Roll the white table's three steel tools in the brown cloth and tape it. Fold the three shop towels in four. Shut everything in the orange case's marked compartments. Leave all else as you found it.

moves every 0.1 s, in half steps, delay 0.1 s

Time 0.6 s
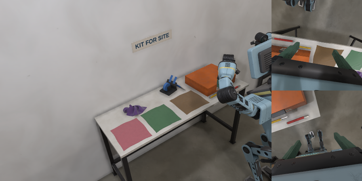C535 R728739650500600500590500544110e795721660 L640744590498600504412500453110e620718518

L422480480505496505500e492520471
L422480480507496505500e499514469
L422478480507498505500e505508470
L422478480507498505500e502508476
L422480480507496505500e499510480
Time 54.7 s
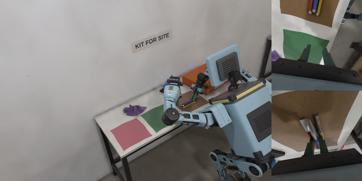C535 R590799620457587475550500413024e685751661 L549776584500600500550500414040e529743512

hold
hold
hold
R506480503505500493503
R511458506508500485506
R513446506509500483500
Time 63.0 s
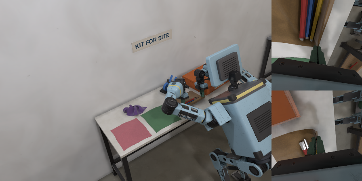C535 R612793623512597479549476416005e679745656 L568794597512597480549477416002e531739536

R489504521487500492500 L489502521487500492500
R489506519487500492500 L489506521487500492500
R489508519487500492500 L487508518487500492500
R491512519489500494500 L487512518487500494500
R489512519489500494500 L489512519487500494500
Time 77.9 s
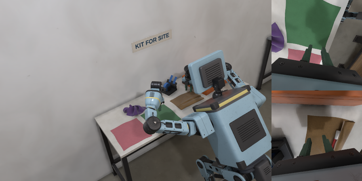C535 R588793648500600500574500433032e664747648 L513769565500600500550500414031e498741493

R515502522500534500497
R513502520500530500500
R511500518500526500500
R508500513500518500500
R505500509500512498500
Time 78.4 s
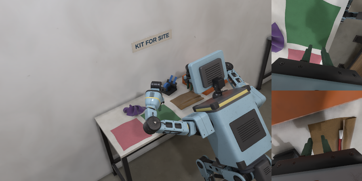C535 R591793654500600500552500415029e668747649 L513769565500600500550500414031e498741493

hold
R500500500500502500500
hold
hold
hold
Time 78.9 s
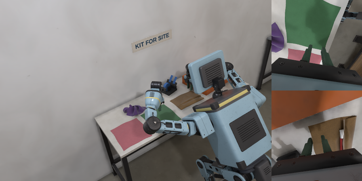C535 R592793655500600500550500413029e668747649 L513769565500600500550500414031e498741493

hold
L498500498
L495500495502498500500
L493500493502496500500e502500486
R500500500 L491500491502494500500e504498486
L489498490502494500500e504498484
L486500488502494500500e503502482
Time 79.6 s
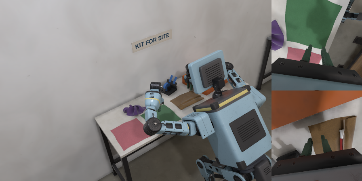C535 R592793655500600500550500413029e668747649 L511769563499600501554501416031e498741490

L484500485502492498500e503504480
L482500483502490498500e503506478
L483500481502490498500e503508478
L481502479502488498500e504510474
L481504479504488499500e504512474
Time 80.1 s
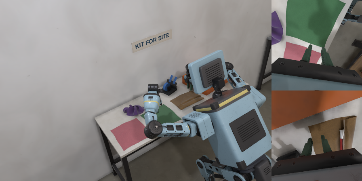C535 R592793655500600500550500413029e668747649 L506769558501600503561502421031e499743484

L481506479504488499500e502518472
L481508479505488497500e502520472
L479508479505488497500e504518472
L481510479505488497500e504520474
L483512479505488495500e502528474
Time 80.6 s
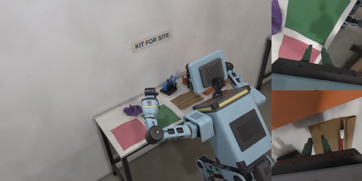C535 R592793655500600500550500413029e668747649 L501771552503600508570504429031e500748477

L485516481505488493500e501530478
L486518486505490493500e501530480
L490520488507492493500e501534482
L491520493507492491500e498538488
L492522497505492491500e498538490
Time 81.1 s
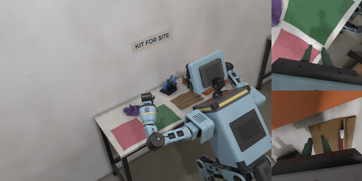C535 R592793655500600500550500413029e668747649 L498775548508599514576503435031e500755472

L496524501505494491500e497536495
L501524506507498491500e494542501
L502522510507500491500e491540509
L505524517505500491500e494538511
L509524522503502490500e489536517
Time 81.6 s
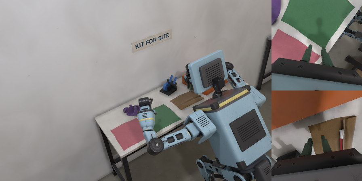C535 R592793655500600500550500413029e668747649 L497781549516596521578501438031e499766472

L512520526505504493500e488532524
L516516531505506495500e487530530
Re500496498 L519514535505506495500e489528533
L521508538505508497500e488520537
L524508540503510496500e488516539
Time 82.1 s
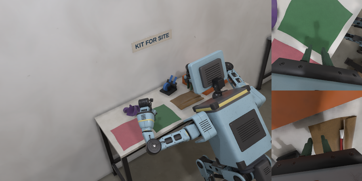C535 R591793655500600500550500413029e668746649 L501786558523594524575498434031e496776480

L526506542502510498500e488510541
L526502542502510500500e489506543
L528498541502512502500e489500545
L528496541501512504500e491494545
L528494539499512506500e491492545
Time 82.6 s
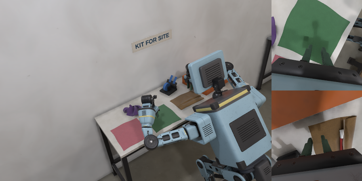C535 R592793655500600500550500413029e668746649 L508787568525594523569499427031e493777490

L529492537499512508500e493484545
L529490535498510510500e494480542
L527488533498510510500e496476540
L526488530498510510500e498474540
L524488528498510512500e499470534
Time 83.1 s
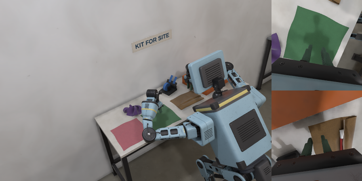C535 R592793655500600500550500413029e668747649 L515785578520596519561503421031e491773503

L523488524498508512500e501470535
L519486521498506512500e501472531
L517486519498506514500e502470527
L516486517498506514500e504468527
L514488514498504514500e505464521
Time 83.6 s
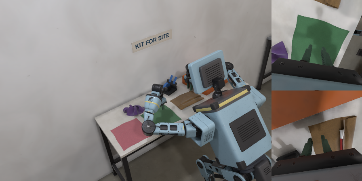C535 R592793655500600500550500413029e668746649 L521781584509598516554508416031e491763513

Re500500500 L512490514498504512500e505466517
L508488511498504512500e506470515
L507490509498502512500e506472513
L507490507500502510500e507472509
L505492505499502508500e507476509
